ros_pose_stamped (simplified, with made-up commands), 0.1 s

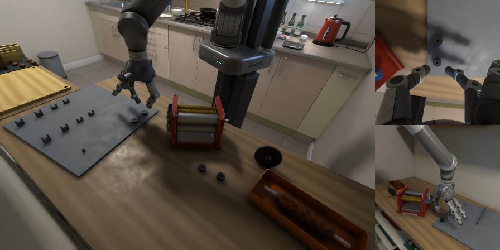R 540 86 77, 0 0 -100, 47 -88 0, 35, tips 0 -30 176, 30 123 158, 0 28 178, -30 124 157. Base. Camera 745 682 480, -45 -62 -65, -84 54 7
pose: {position: {x: 0.5404, y: 0.0859, z: 0.0767}, orientation: {x: 0.970, y: 0.244, z: -0.002, w: 0.000}}
gripper: {position: 0.0349}
thumb: {thumb_x: 0.0000, thumb_y: -0.0300, thumb_z: 0.1756}
index: {index_x: 0.0303, index_y: 0.1231, index_z: 0.1585}
middle: {middle_x: 0.0000, middle_y: 0.0282, middle_z: 0.1780}
ring: {ring_x: -0.0303, ring_y: 0.1245, ring_z: 0.1570}
base: {forward: 0.0000, left: 0.0000, turn_left: 0.000}

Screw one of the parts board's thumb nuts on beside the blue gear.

pose: {position: {x: 0.5396, y: 0.0876, z: 0.0702}, orientation: {x: 0.969, y: 0.248, z: 0.001, w: 0.001}}
gripper: {position: 0.0356}
thumb: {thumb_x: 0.0000, thumb_y: -0.0306, thumb_z: 0.1756}
index: {index_x: 0.0303, index_y: 0.1252, index_z: 0.1565}
middle: {middle_x: 0.0000, middle_y: 0.0290, middle_z: 0.1779}
ring: {ring_x: -0.0303, ring_y: 0.1241, ring_z: 0.1573}
